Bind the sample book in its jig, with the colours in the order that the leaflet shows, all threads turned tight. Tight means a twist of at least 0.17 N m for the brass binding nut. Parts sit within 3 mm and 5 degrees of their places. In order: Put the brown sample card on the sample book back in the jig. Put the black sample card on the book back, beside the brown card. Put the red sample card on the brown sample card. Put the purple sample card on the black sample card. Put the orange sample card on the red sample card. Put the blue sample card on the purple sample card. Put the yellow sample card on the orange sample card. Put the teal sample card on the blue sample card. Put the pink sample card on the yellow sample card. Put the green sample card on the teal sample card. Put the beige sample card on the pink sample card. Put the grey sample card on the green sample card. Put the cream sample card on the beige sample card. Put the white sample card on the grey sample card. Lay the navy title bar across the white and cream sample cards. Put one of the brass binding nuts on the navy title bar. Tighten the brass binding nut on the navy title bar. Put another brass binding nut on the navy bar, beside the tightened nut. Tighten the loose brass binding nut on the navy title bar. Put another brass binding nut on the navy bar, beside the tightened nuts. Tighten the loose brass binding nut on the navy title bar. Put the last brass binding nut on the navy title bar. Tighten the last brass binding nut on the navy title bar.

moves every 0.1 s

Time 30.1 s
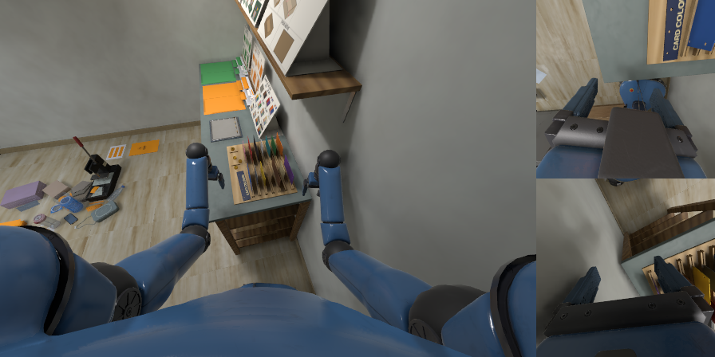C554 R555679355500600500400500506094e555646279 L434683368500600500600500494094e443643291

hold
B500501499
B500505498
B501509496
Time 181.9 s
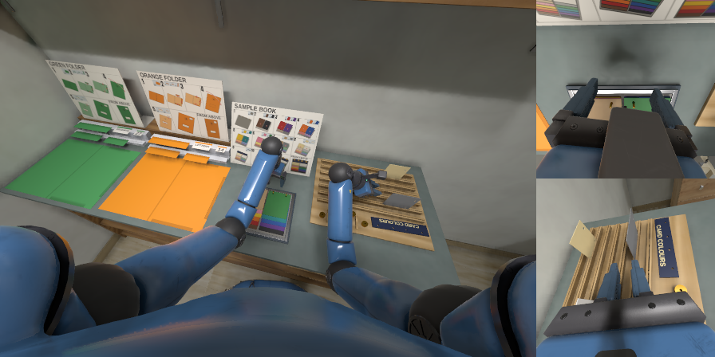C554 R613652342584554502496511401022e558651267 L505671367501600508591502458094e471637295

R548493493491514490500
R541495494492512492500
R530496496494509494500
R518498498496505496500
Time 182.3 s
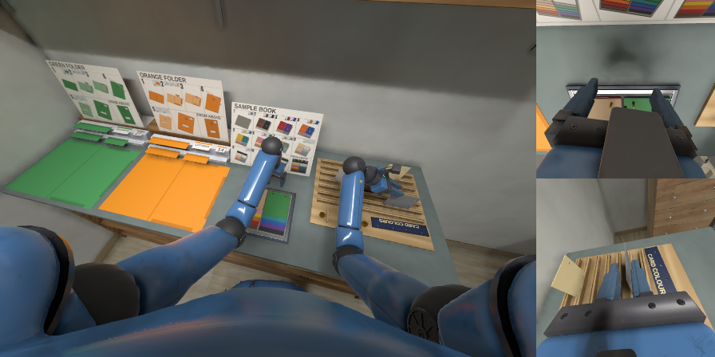C554 R630650340588543482479502402022e563647276 L505671367501600508591502458094e471637294

R509499499498502498500
hold
hold
hold
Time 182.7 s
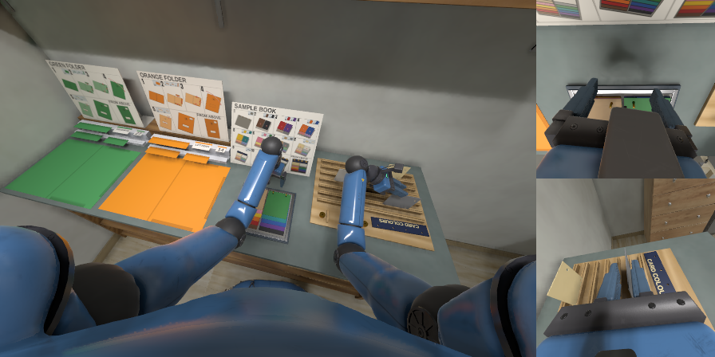C554 R633649339589540478476500403022e564647277 L505671367501600508591502458094e471637295

R500508500
R500516499
R500519498
R499517498
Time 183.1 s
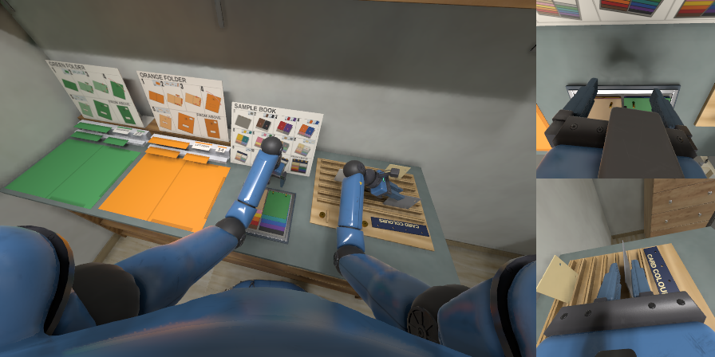C554 R633656339589540478476500403022e563647276 L505671367501600508591502458094e471637295

R499510499
R500503500501500501500
hold
R500499500500500500478
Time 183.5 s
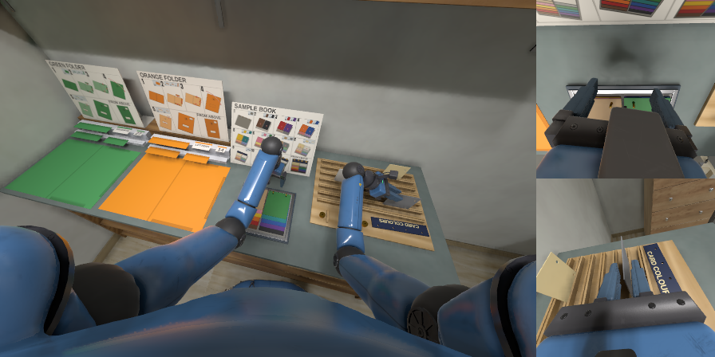C554 R633658339589541478476500403022e563648275 L505671367501600508591502458094e471637295

hold
hold
hold
hold
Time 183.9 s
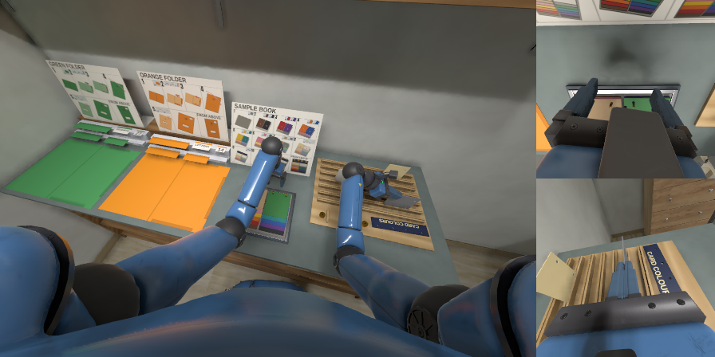C554 R633658339589541478476500403002e563647275 L505671367501600508591502458094e471637295

hold
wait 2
R500487500
R498476499501499500500
R490479494506493503500
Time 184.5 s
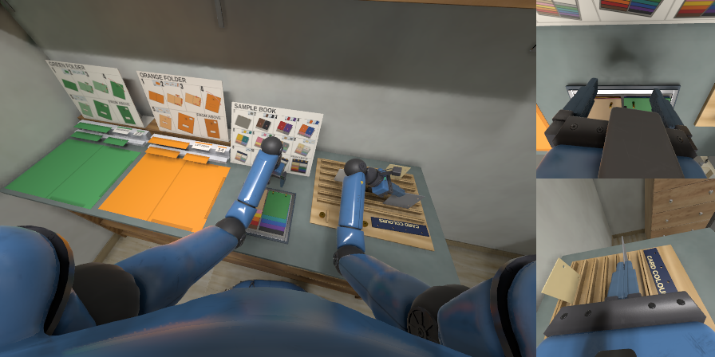C554 R632651338589542480478502403001e563647275 L505671367501600508591502458094e471637294

R479486488511485505500
R469487485513482505500
R461487484514483505500
R455489485514484506500
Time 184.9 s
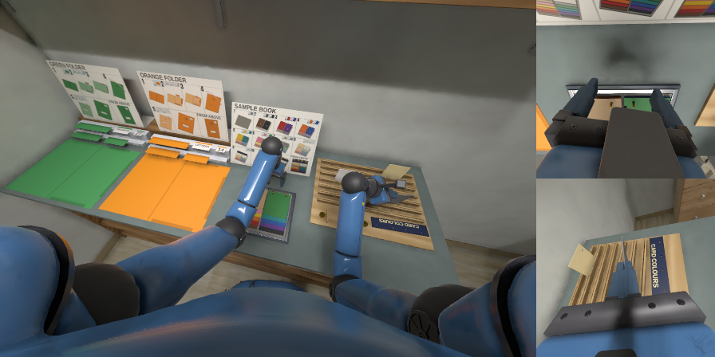C554 R617646332585550513503521402001e558653257 L505671367501600508591502458094e471637295

R451492487514485506500
R449495489514488507500
R448497490514490508500
R446500492515491509500
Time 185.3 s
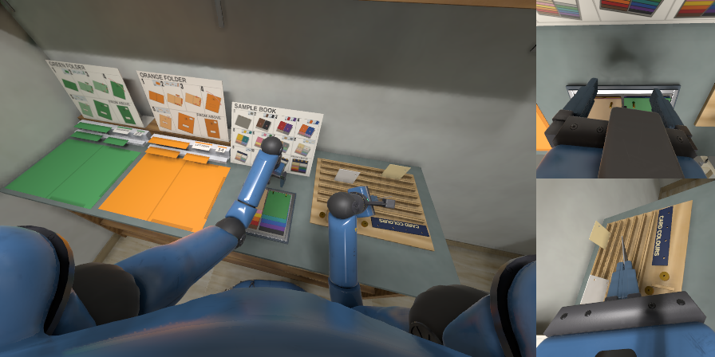C554 R597644328576553537516540410001e555655238 L505671367501600507591502458094e471637295

R445502494515492510500
R445505495515492512500
R446508496516491513500
R447510498515490514500
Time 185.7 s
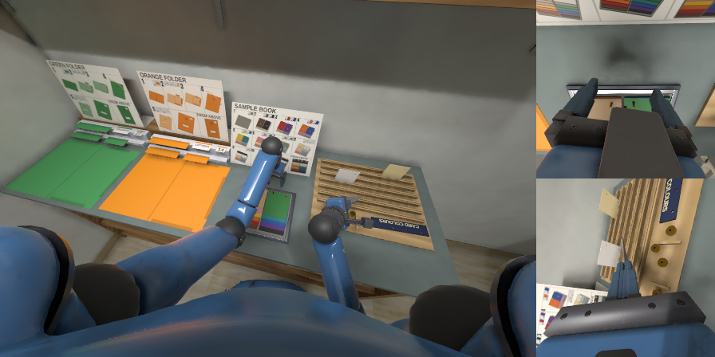C554 R573645325561553559518563425001e561654225 L506671367501600508591502458094e471637295

R449511499513488515500
R452512499512487516500
R455512499511486516500
R457513500510485515500
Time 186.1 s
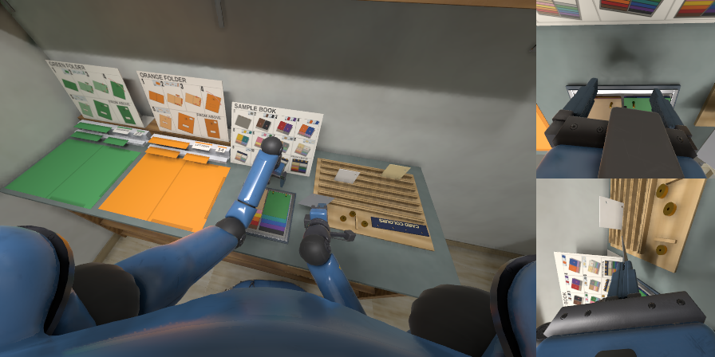C554 R551650325535551578514580442001e570651216 L505671367501600508591502458094e471637295

R460514502510485515500
R462514505510485515500
R463516507510485515500
R463518511511485516500
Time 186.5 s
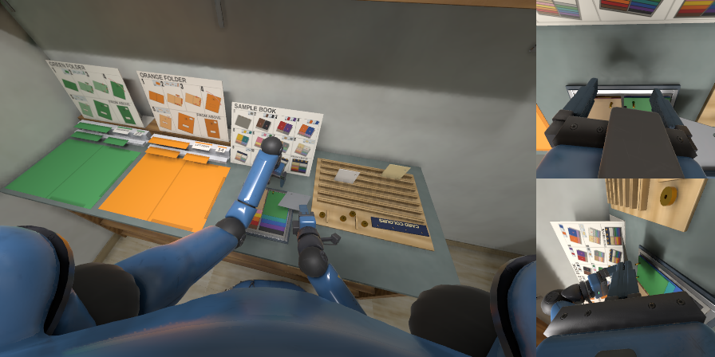C554 R532657327502540592505591460001e577647210 L505671367501600508591502458094e471637295

R466521514511486515500
R474522515509489512500
R482521514507492508500
R488517510504495505500
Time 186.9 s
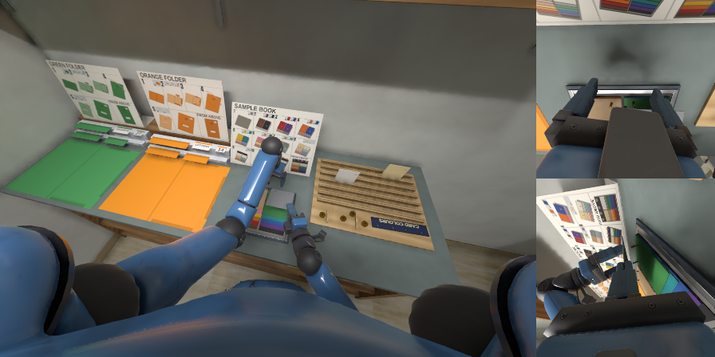C554 R522665333483527595495596472001e574648209 L505671367501600508591502458094e471637295

R492512506502497504500
R496506503
R499502501
hold
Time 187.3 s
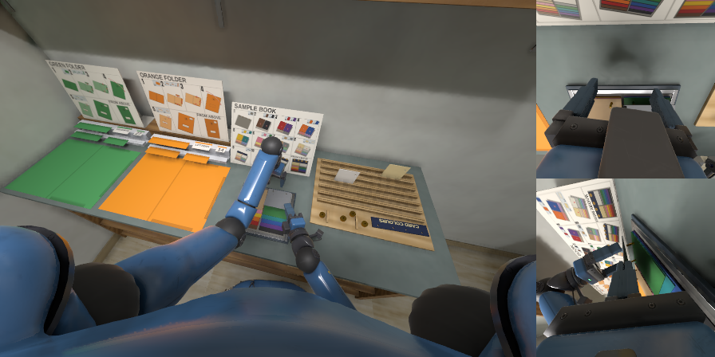C554 R520667335480525595493596473001e573648210 L505671367501600508591502458094e471637295

hold
R500502501
R500504502
R500505502
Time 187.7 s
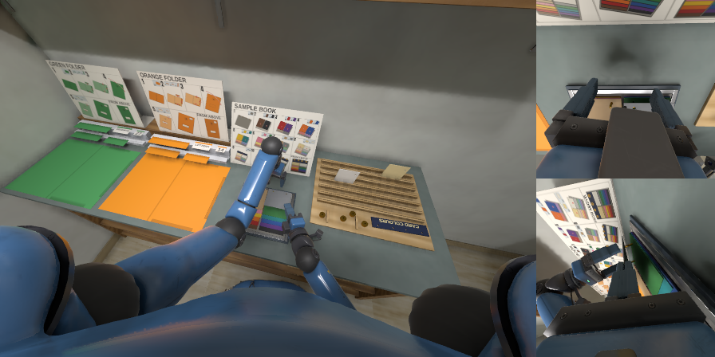C554 R520669335481526595493596473001e572648210 L505671367501600508591502458094e471637295

R500506500
R500507500
R500508500
hold
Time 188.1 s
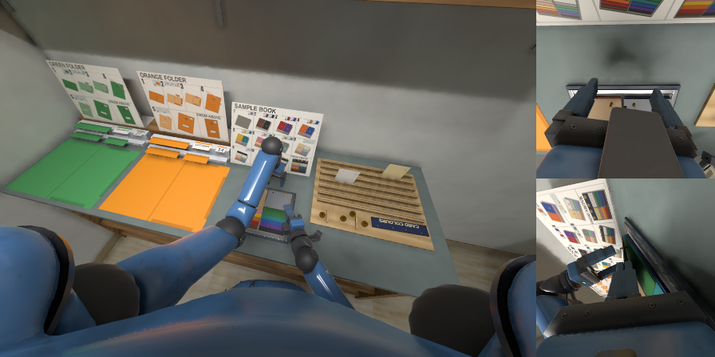C554 R520672335480525595493596473001e572649211 L505671367501600508591502458094e471637295

hold
hold
R500500499500500500521
hold
hold
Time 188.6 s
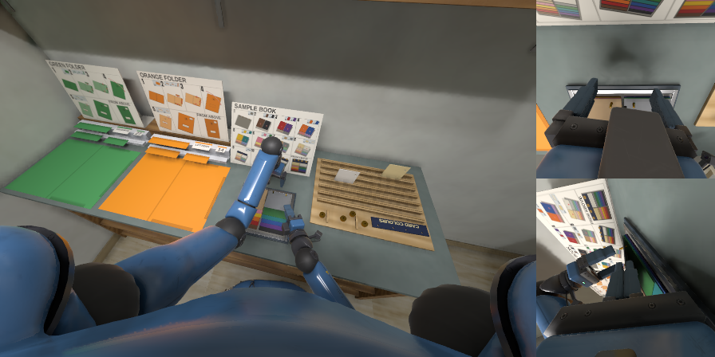C554 R520672335480525595493596473013e572649211 L505671367501600508591502458094e471637295

hold
hold
hold
R501500499497500497500
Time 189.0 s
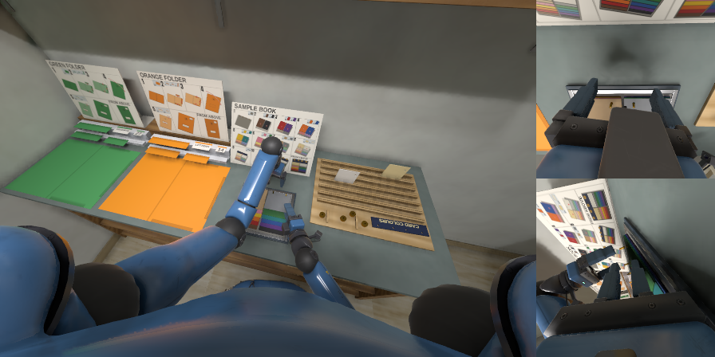C554 R520672335480525595493596473022e572649211 L505671367501600508591502458094e471637295

R502501495492498492500
R502501489490497490500
R504501483491497491500
R509497485494500493500
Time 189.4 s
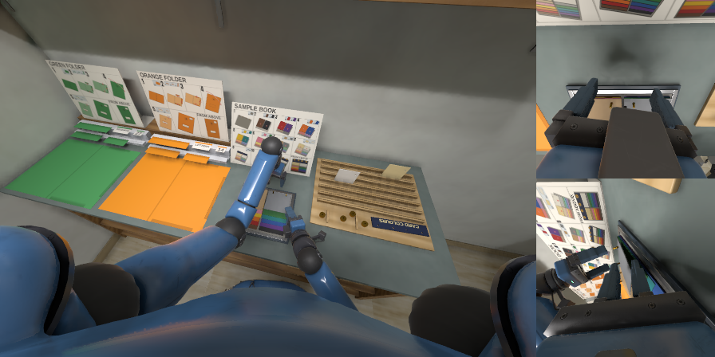C554 R522672330482541589508591460022e573648209 L505671367501600508591502458094e471637295

R516492494496505494500
R524486509498509492500
R530481526499512490500
R534477535500514489500
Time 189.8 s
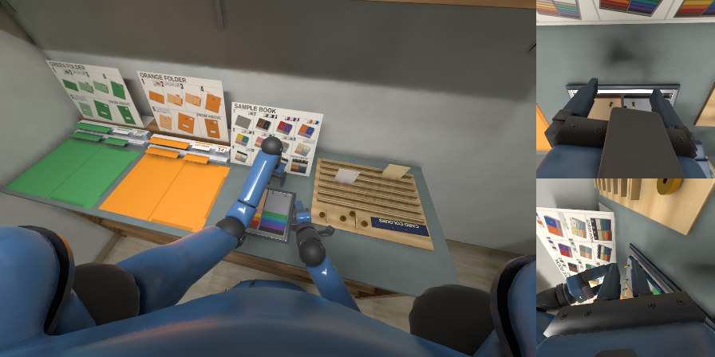C554 R532667334497545589513589456022e570649211 L505671367501600508591502458094e471637295

R537475536500515490500
R540476533500515490500
R543476530499515490500
R545478528498515491500
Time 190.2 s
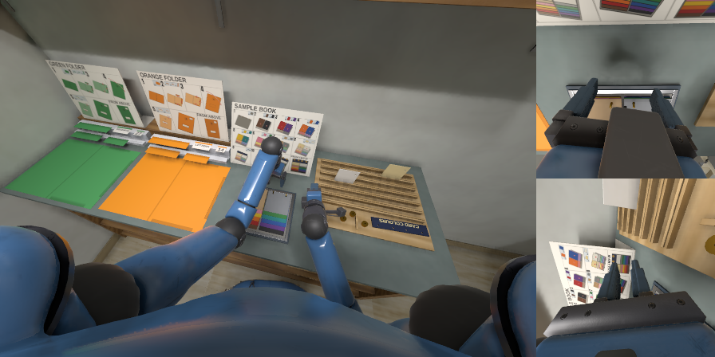C554 R552655350527544586516586451022e560654225 L505671367501600508591502458094e471637295

R547481527497515491500
R548483526496515491500
R549485524494516492500
R550489522492515493500
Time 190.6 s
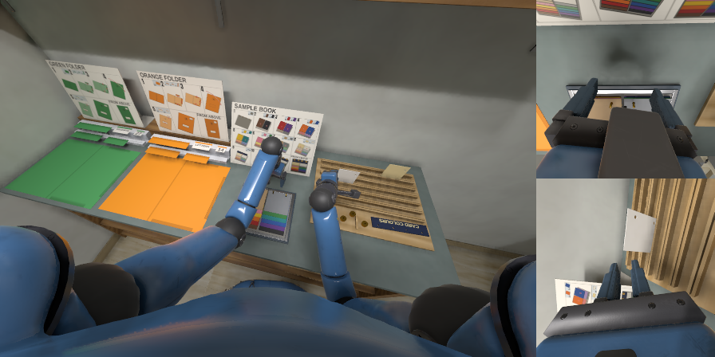C554 R573648361550546573514579441022e555655243 L505671367501600508591502458094e471637295

R551492521491514493500
R552495520489514494500
R552497518486514495500
R552500517485514496500
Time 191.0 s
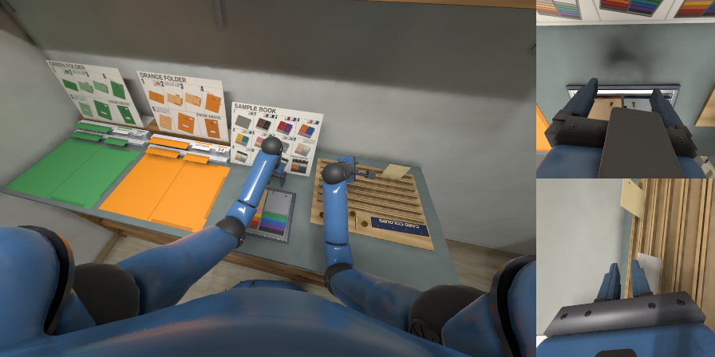C554 R596647369567553552506565425022e555652264 L505671367501600508591502458094e471637295

R552502517484513498500
R552503515482512499500
R552504514480512500500
R552505512478511501500
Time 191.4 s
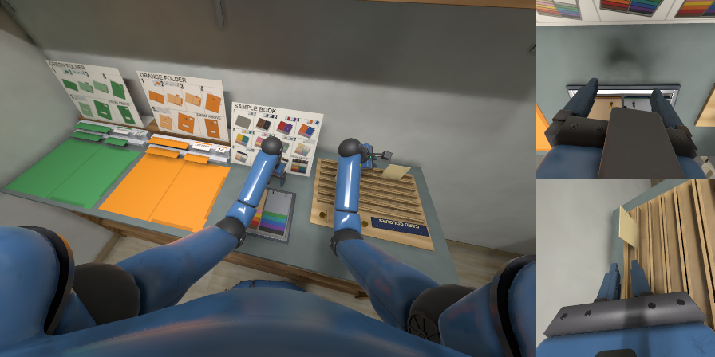C554 R616648375574562526493545411022e562642286 L505671367501600508591502458094e471637295

R552504509477510503500
R548503506478509504500
R542502502480507504500
R533501499484505504500
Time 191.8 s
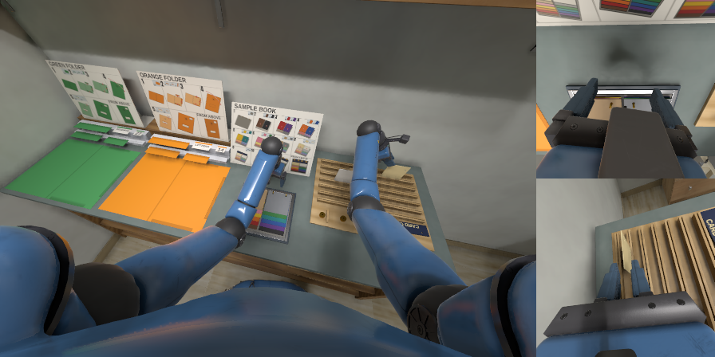C554 R639650378572569490478509403022e573624306 L505671367501600508591502458094e471637294

R522499498489504503500
R512499499493502501500
hold
hold
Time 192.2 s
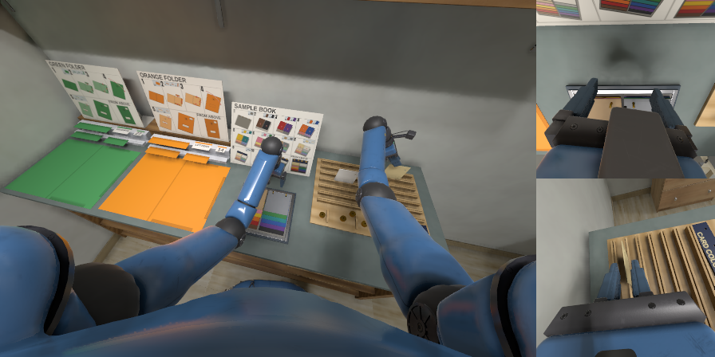C554 R644650377570569482475500403022e578614312 L505671367501600508591502458094e471637295

hold
hold
R501509500
R501518500
R500521499
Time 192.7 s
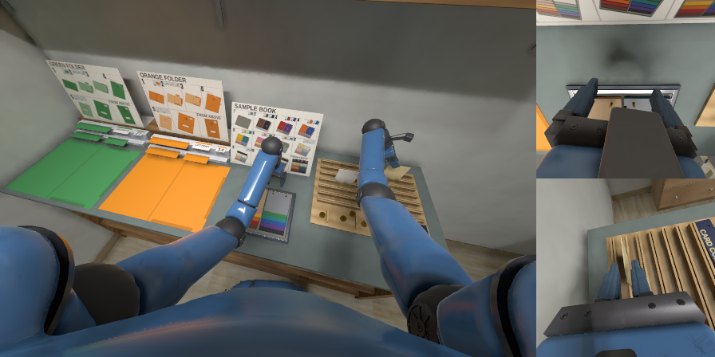C554 R644654378570569482476500403022e578615312 L505671367501600508591502458094e471637295

R500519499
R500512500500500501500
hold
hold
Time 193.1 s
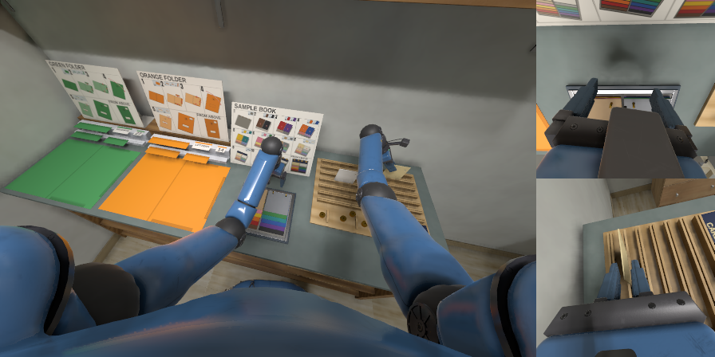C554 R644660377569570482475500403022e578614312 L505671367501600508591502458094e471637295

R500499499500500500478
hold
hold
hold
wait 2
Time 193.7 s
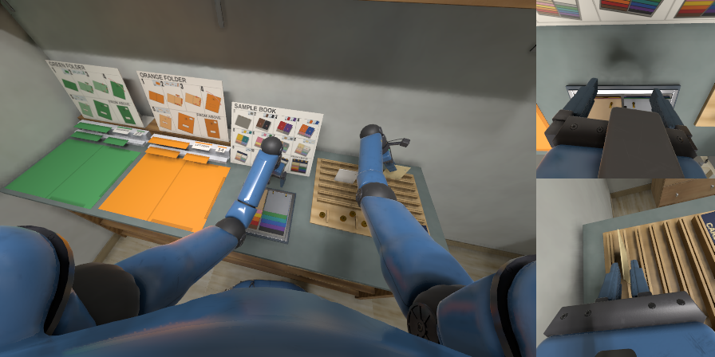C554 R644660377569570482475500403020e579614312 L505671367501600508591502458094e471637295

hold
hold
hold
hold
R500487500
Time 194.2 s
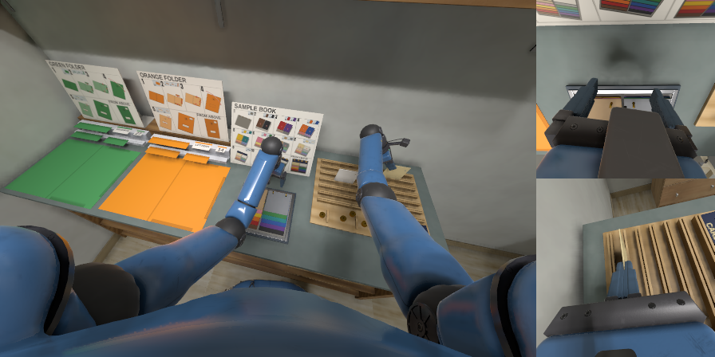C554 R644659377569570482475500403001e579614312 L505671367501600508591502458094e471637295

R498476502501499500500
R487477514507493499500
R474483525513486497500
R461490524513484497500
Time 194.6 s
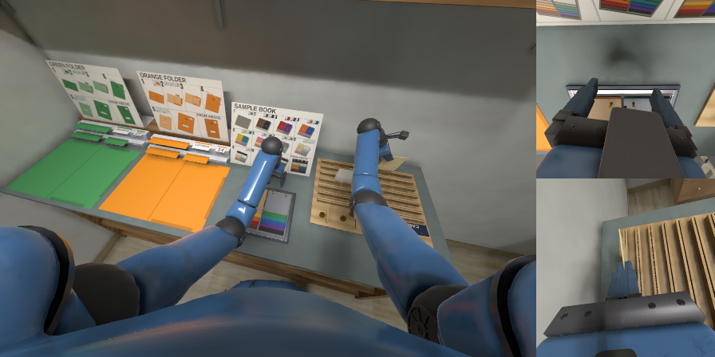C554 R636650385572569501489512401001e574620309 L505671367501600508591502458094e471637295

R452496518512485497500
R448500512511487498500
R448501506510488499500
R448501500510490500500
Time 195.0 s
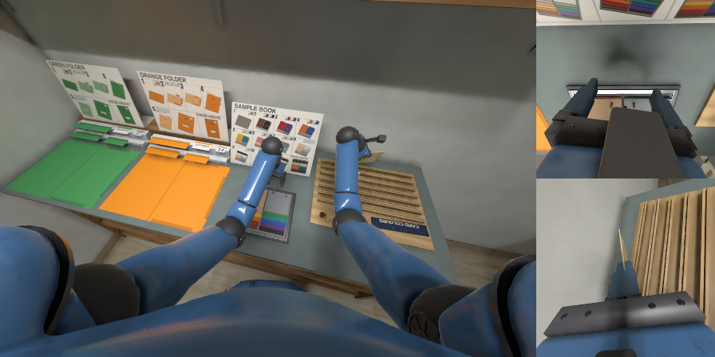C554 R613650389571565526509529405001e563633299 L505671367501600507591502458094e471637295

R448502496509491501500
R448501491509491502500
R449500487509492503500
R451500484509493505500
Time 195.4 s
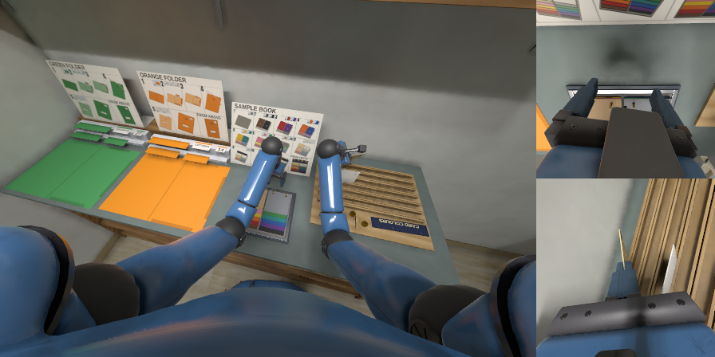C554 R590650385564563545520542412001e555642286 L505671367501600507591502458094e471637295

R452500481509494506500
R453499477508495507500
R455499473508495508500
R457499470508495510500
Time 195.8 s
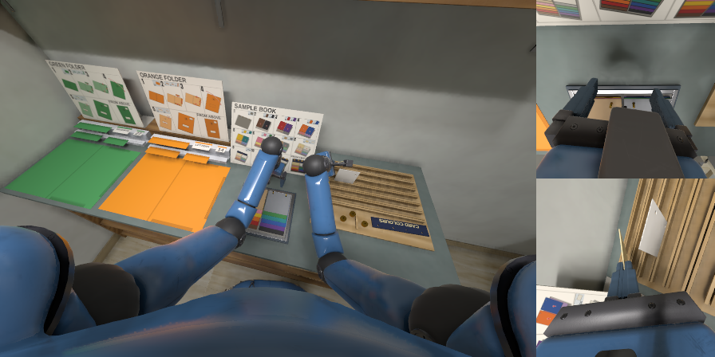C554 R569650374552562558522556420001e550649271 L505671367501600507591502458094e471637295

R459499467507495511500
R461500464506495512500
R463501462505495514500
R464500461504494515500
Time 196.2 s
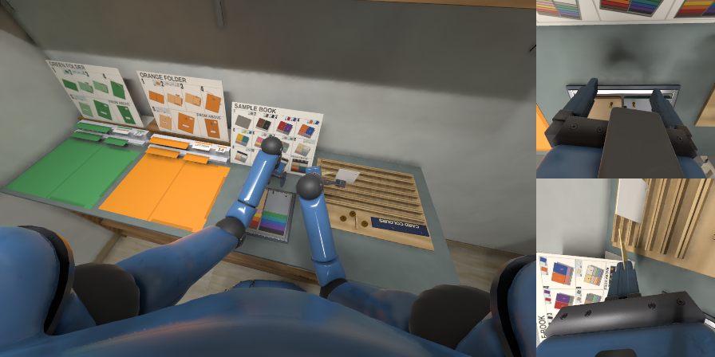C554 R551650357535565568516567428001e551654255 L505671367501600508591502458094e471637295

R464501460503493515500
R464502460502491515500
R463502461502489516500
R460503464502486516500
